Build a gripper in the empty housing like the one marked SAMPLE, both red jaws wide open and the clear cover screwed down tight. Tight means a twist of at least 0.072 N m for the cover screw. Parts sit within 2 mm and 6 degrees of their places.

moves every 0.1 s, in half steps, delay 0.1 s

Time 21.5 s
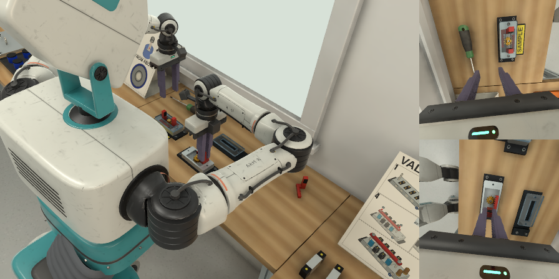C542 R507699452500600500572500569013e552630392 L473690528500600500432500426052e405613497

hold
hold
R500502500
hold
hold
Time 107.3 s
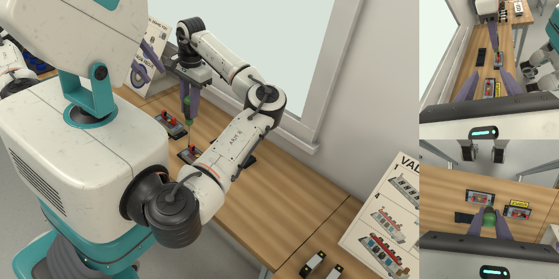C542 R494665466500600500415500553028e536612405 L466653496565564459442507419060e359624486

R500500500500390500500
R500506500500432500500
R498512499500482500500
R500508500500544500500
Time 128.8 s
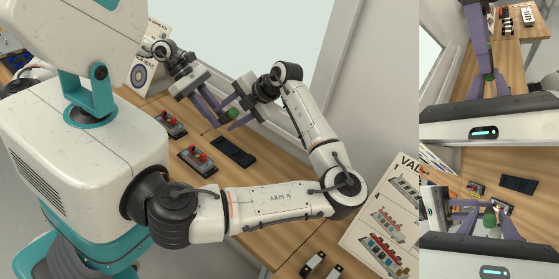C542 R520659453454580538561560448054e568626357 L519664454565564459442507419027e402620498

hold
hold
R519466486
R540434469
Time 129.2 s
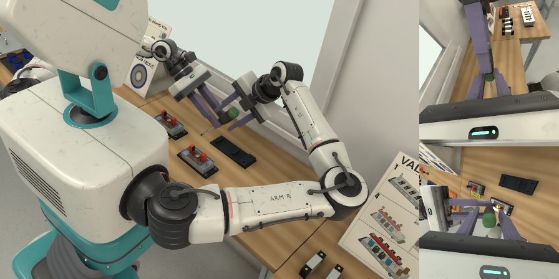C542 R521656452454580538561560448054e569625356 L519664454565564459442507419027e402620498

R549422461
R551434457 L500502509504500502500
R559458450500500500500 L502520558518500510500
R569482442 L505538608532500517500
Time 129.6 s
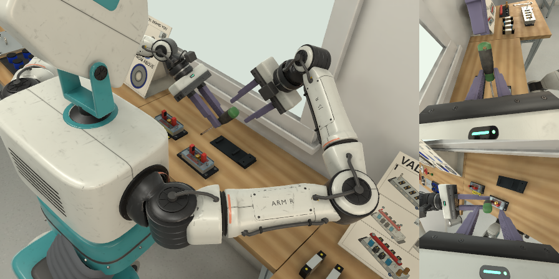C542 R533642442454580539561560449054e569620348 L519666459563568463442510419027e403619498

R576496437 L497546631536500522500
R571500441 L485548635537500525500
R543500464 L474548634535500528500e526478494
R514500487 L463548633531498531500e529478493
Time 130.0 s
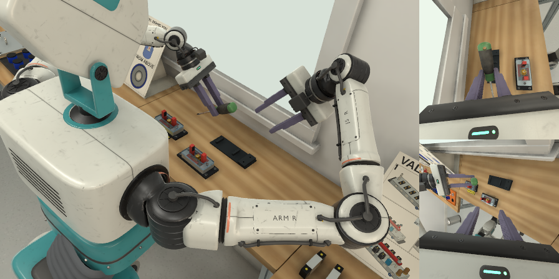C542 R547642431454580539561560449054e569622338 L517676488549585482438519424027e409615497

L452548629530498533500
R499500502 L440548622526500535500
L429544616523498538500
L423544611520496538500
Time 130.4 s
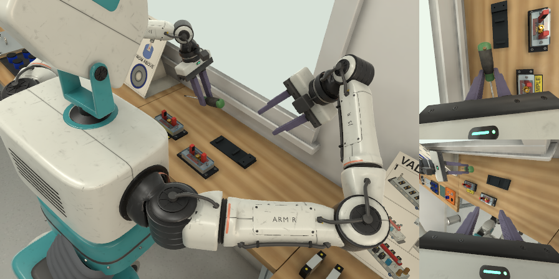C542 R547642431454580539561560448054e569622338 L504686515526597499434517427027e415614496

L432552586516498534500
L449562559512498525500
L475572534506498515500
L496574516
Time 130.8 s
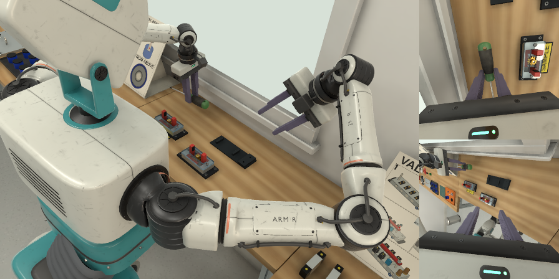C542 R547642431454580538561560448054e569622338 L494699529507599507433510427027e421619495

L503562506
L504540502
L502518501
hold
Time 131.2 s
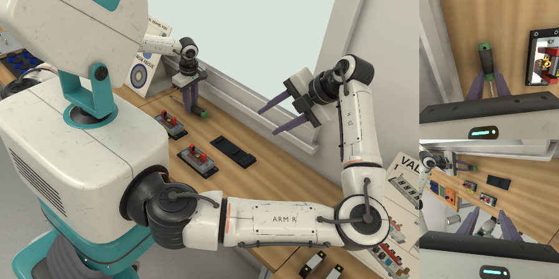C542 R547642431454580538561560448054e569622338 L494709530507599508433510427027e423624494

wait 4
L498498499
hold
hold
hold
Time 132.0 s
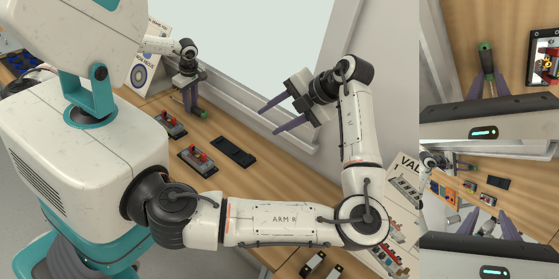C542 R547642431454580538561560448054e569622338 L494709529507599508433510427027e423624495

L500498500500500500515
hold
hold
L500500500
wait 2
L498476499
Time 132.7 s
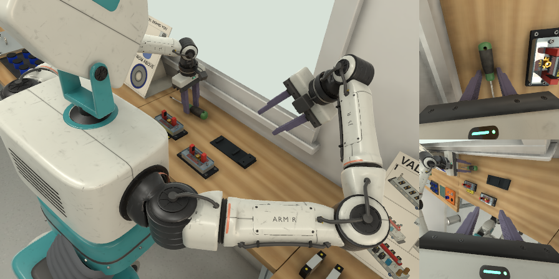C542 R547642431454580538561560448054e569622338 L494708529507599508433510427042e423624495

L494430494
L493396492
L492388489
L495414493
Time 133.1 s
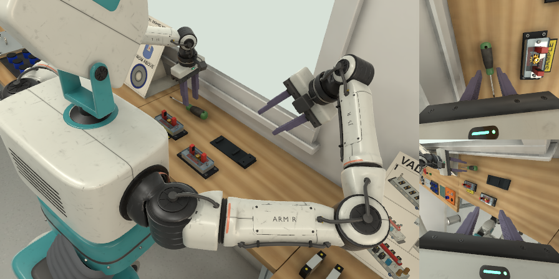C542 R547642431454580538561560448054e569622338 L493692528507599508433511427042e419614495

L497460496
hold
hold
hold
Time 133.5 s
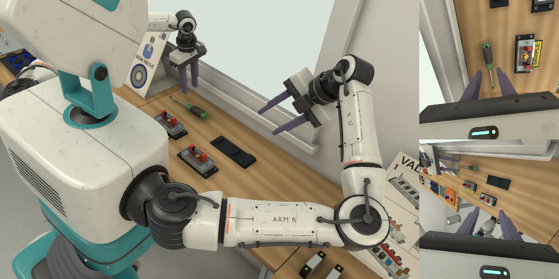C542 R547642431454580538561560448054e569622338 L492684528507599508433510427042e418612494

L500500500
hold
hold
hold
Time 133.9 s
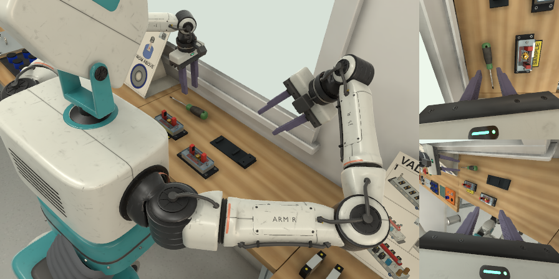C542 R547642431454580538561560448054e569622338 L492684528507599507433510427042e418612494

hold
hold
hold
hold
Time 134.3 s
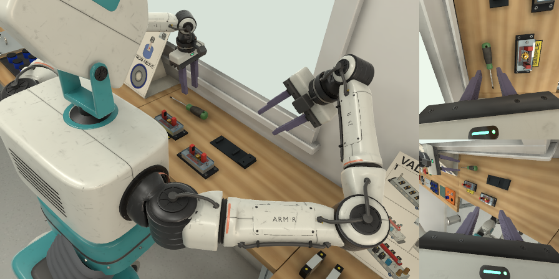C542 R547642431454580538561560448054e569622338 L492684528507599508433510427042e418612494

done
